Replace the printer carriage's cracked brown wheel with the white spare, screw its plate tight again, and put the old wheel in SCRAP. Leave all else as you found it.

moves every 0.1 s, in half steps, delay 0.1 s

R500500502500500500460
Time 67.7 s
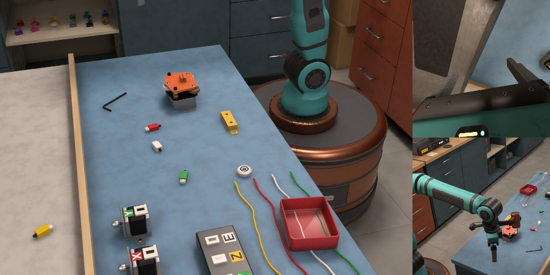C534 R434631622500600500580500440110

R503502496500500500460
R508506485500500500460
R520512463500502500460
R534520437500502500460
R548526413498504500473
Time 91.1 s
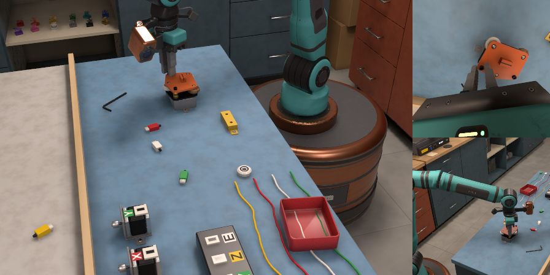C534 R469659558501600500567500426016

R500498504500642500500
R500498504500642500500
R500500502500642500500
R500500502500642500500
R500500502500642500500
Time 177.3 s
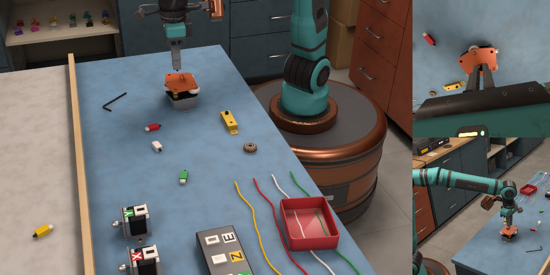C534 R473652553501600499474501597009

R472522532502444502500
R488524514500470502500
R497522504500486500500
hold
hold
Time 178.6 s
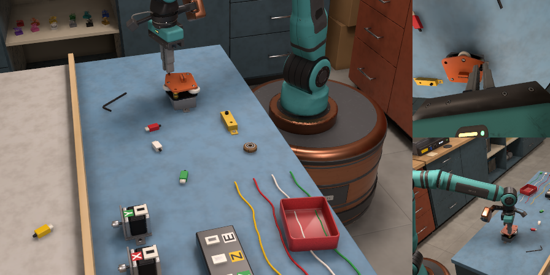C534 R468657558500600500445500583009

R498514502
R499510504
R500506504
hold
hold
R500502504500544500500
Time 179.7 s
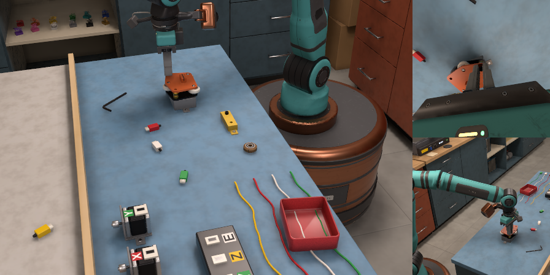C534 R468659558499600500499500600009

R500502504500642498500
R500502504498644500500
R500502504498644500500
R500502502498644500500
R500502502498642500500
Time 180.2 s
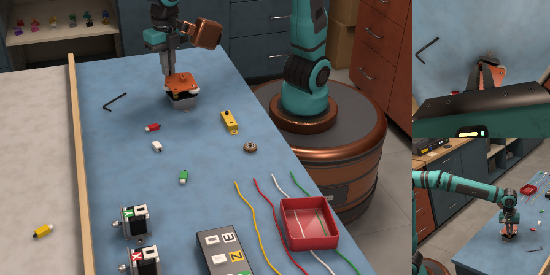C534 R468659558500600500584500554009

R500502502500642500500
R500502502500642502500
R500502502500642502500
R500502500500642502500
R500502500500644502500
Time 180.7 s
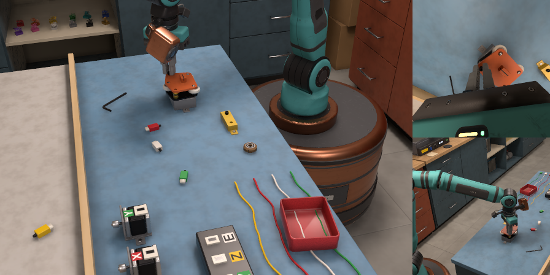C534 R469659558501600500591499458009

R498502500500644502500
R498502500500644502500
R498502500500642502500
R498502502500642502500
R498502502500642502500
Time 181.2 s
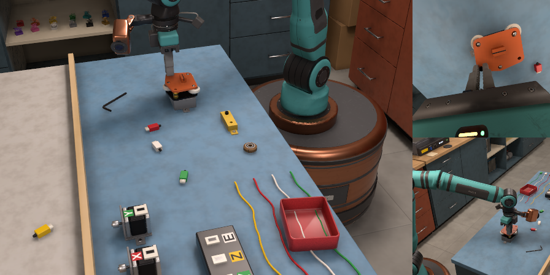C534 R469659558501600500513500401009

R496502502500642502500
R496502502502642500500
R496502502502644500500
R496502502502644500500
R497502504502644500500
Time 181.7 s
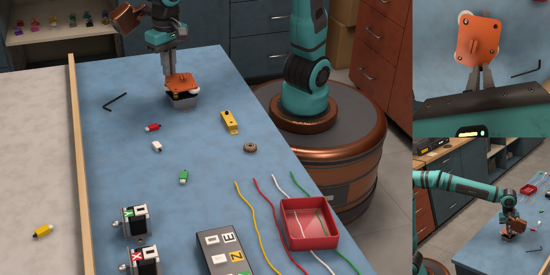C534 R469659557500600499423500436009

R497502504502642500500
R499502504502642500500
R499502504500642500500
R499502504500614498500
R499502504500572498500
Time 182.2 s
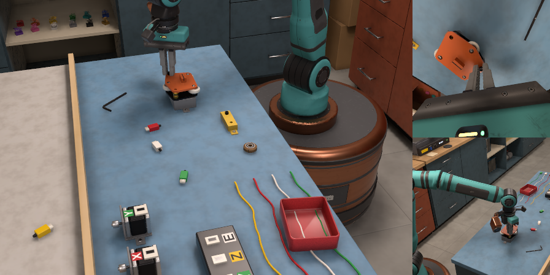C534 R469659557500600500405500531009

hold
hold
hold
hold
R500502504500456500510
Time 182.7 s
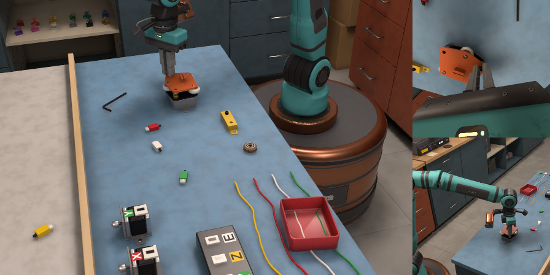C534 R468659557500600500419500559009

R500502504500410500507
R500502504500374500500
R500498504500362500500
R500498504500360502500
R500498504500360502500
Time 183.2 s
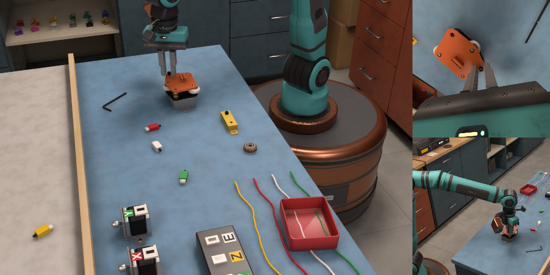C534 R468660557501600500400501505016

R500500502498360502500
R500500502498358500500
R498500502498358500500
R499498504500358500500
R499498504500358500500
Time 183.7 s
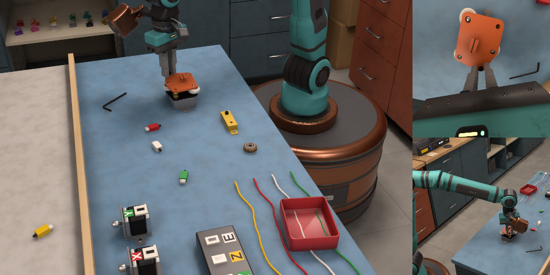C534 R469660557500600500442500418016

R500498504500358500500
R500500502498360500500
R500500502498360500500
R500500502498360500500
R500498504498358500500
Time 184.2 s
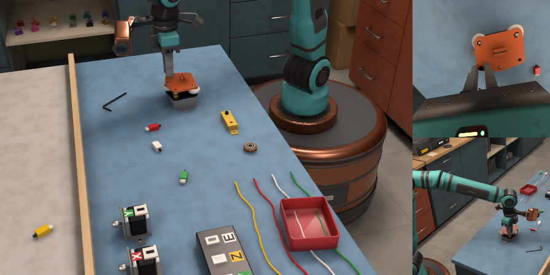C534 R469660557500600500538500408016

R500498504500358500500
R499498504500358498500
R498500502500358498500
R498500502500358498500
R500500502500360500500
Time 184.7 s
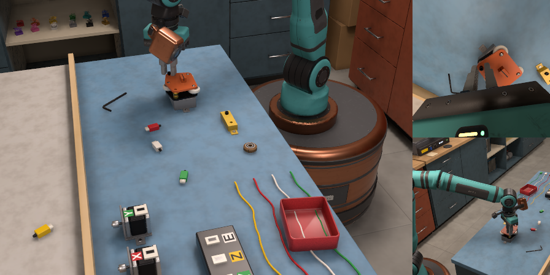C534 R469659558500600500599500483016

R500498502500360500500
R500498502500360500500
R500498502500358498500
R500500504500358498500
R499500504500358500500
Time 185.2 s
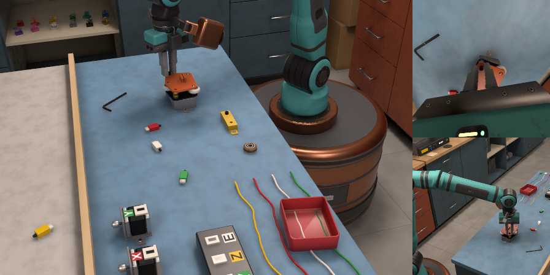C534 R469659558500600500567501574016

R499500504500358500500
R500498502500358500500
R500498502502360500500
R500500502502388500500
R500500502500430500500
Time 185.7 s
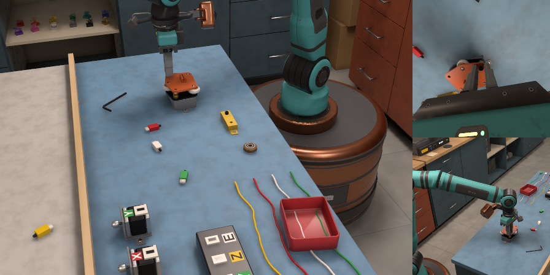C534 R469659558500600499473501596016

hold
hold
hold
hold
R499500504500500502484
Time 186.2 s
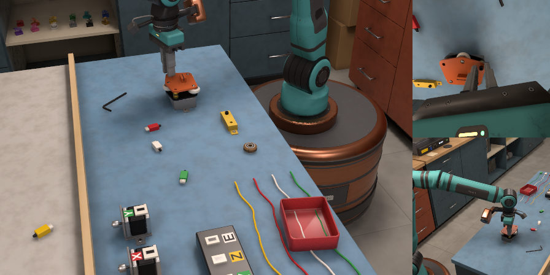C534 R469659558501600500445501584016

hold
hold
hold
R499500504500510500500
R499500504500550500500
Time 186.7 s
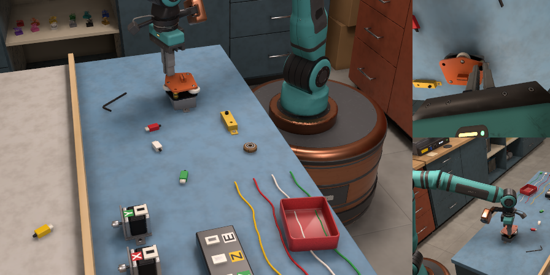C534 R469659558500600500445500584009

R499500504500592500500
R498500502500624500500
R498500502500636498500
R499500504500642498500
R499500504500642498500
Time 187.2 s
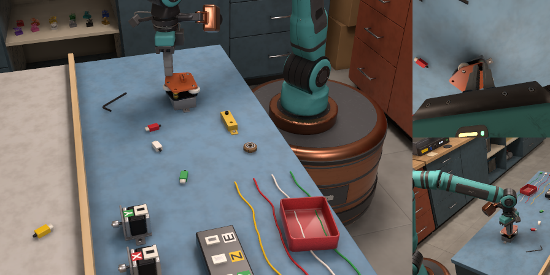C534 R469659558500600500511500599009

R499500504500642500500
R499500504500642500500
R499500504500644500500
R499500504500644500500
R499500504500644502500
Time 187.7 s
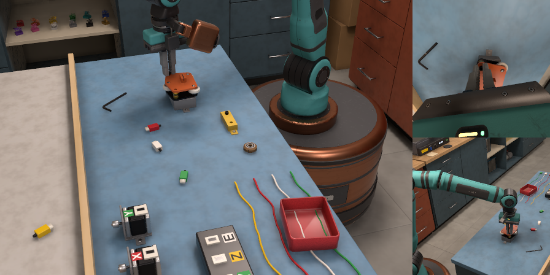C534 R469659558501600500590499544009

R499500504500642502500
R499500504500642502500
R499500504500642502500
R499500504500644502500
R499500504500644502500
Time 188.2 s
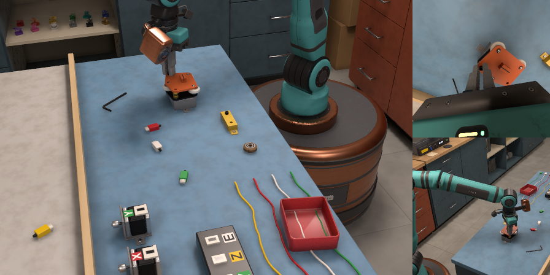C534 R469659558501600500585499447009

R499500504500642502500
R499500504500642500500
R499500504502642500500
R499500504502644500500
R499500504502644500500
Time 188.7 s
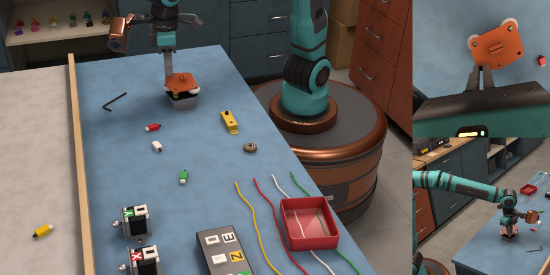C534 R469659558501600499501499400009

R499500504502642500500
R499500504502642500500
R499500504502642500500
R499500504502644500500
R500500504502642500500
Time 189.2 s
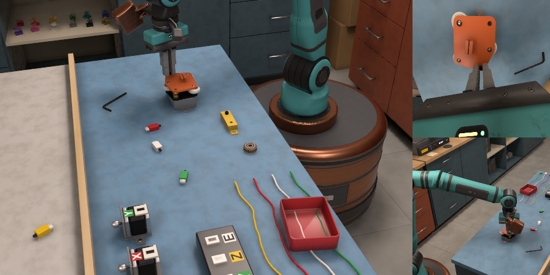C534 R469660558500600499416500446009

R500500504502642500500
R500500504502642500500
R499500504500642498500
R499500504500612498500
R499500504500568498500
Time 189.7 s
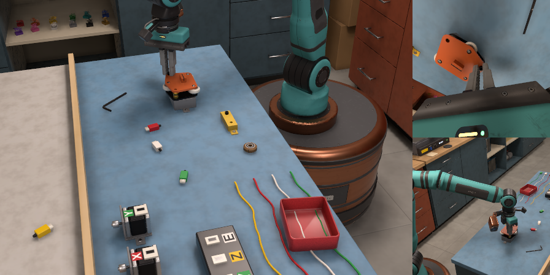C534 R469660558499600500409500541009

hold
hold
hold
hold
R498500502500456500510
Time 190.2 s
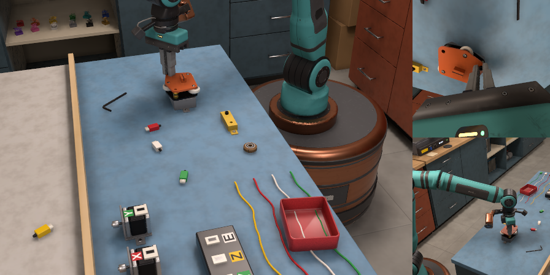C534 R469660558500600500419500558009

R498500502500412500507
R498500502500376500500
R500500502500362500500
R500500504500360502500
R500500504500358502500
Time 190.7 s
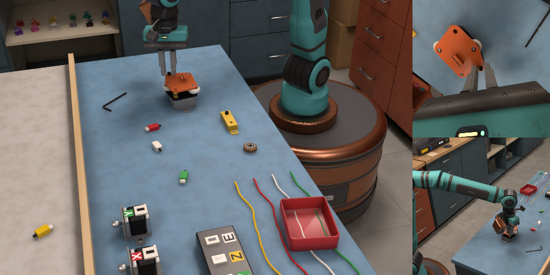C534 R468660558501600500400501495016

R500498504500358502500
R500498502498358500500
R500498502498358500500
R500500502498360500500
R500500504500360500500
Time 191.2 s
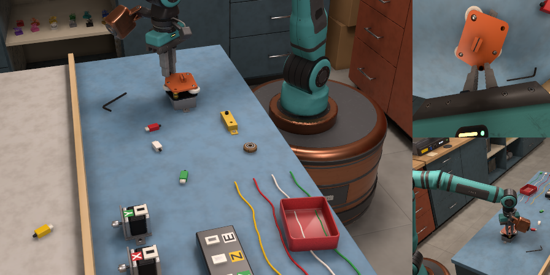C534 R469660558500600500451500413016

R500500502500360500500
R498500502498358500500
R498500502498358500500
R499498504498358500500
R500498504500358500500
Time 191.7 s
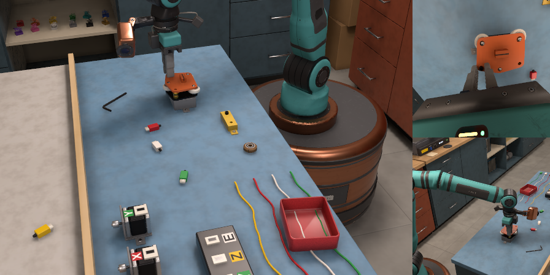C534 R469660558500600500547500412016

R500498502500360500500
R500500502500360498500
R498500502500360498500
R498500502500358498500
R498500502500358498500
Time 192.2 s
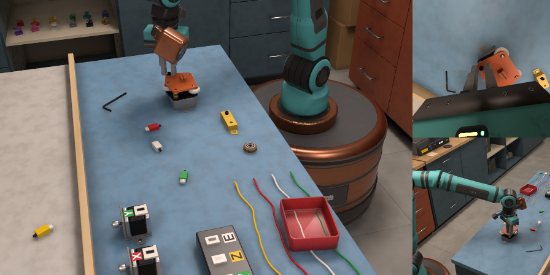C534 R469660558500600500600500492016

R500500502500358498500
R500500504500358500500
R500500504500358500500
R500498504500360500500
R498498502500360498500
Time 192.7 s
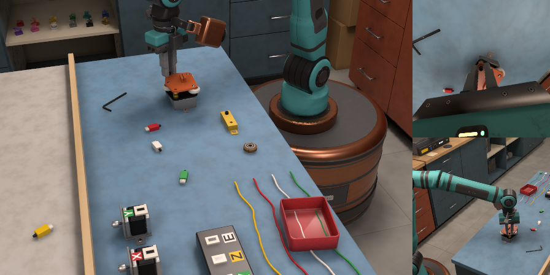C534 R469660558500600500559500581016

R498500502500360500500
R498500502500358500500
R500500502500358500500
R500498502500386500500
R500500502502430500500
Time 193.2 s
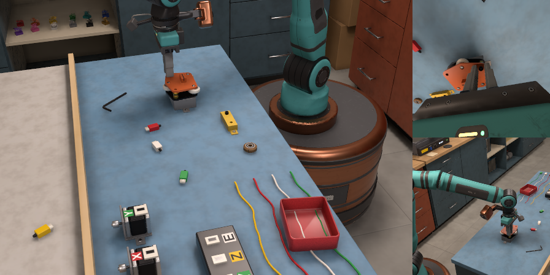C534 R469660558500600499464501593016

hold
hold
hold
hold
R500498502498500500484
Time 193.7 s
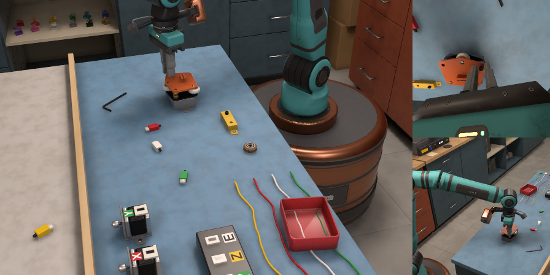C534 R469660558500600500446500584016

hold
hold
R499498504500500500500
R499498504500510500500
R499498504500550500500
R500498504500592500500
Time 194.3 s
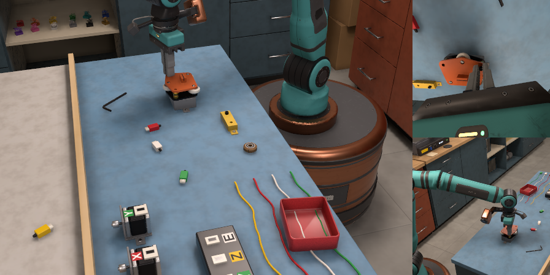C534 R469660558500600500446500584008

R500500504500624500500
R500500504500636500500
R500500504500640500500
R500500504500642498500
R500500504500642498500
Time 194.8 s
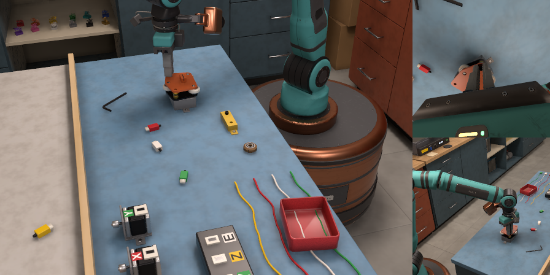C534 R469660558500600500522500598008

R499500504500642500500
R499500504500642500500
R499500504500642500500
R499500504498642500500
R499500504500644500500
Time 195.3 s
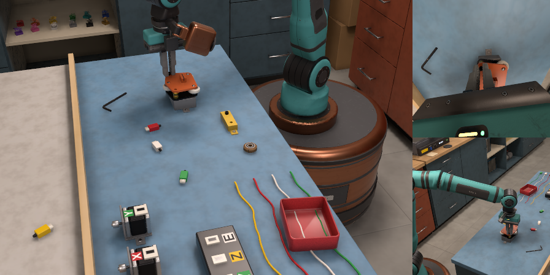C534 R469660558500600500594499534008

R499500504500644502500
R499500504500642502500
R499500504500642502500
R499500504500642502500
R499500504500642502500
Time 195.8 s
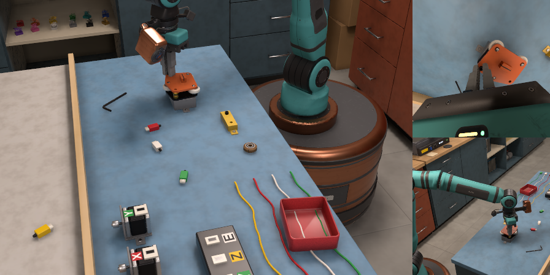C534 R469660558501600500579499439008

R499500504502642500500
R499500504502642500500
R499500504502644500500
R499500504502644502500
R499500504502642502500
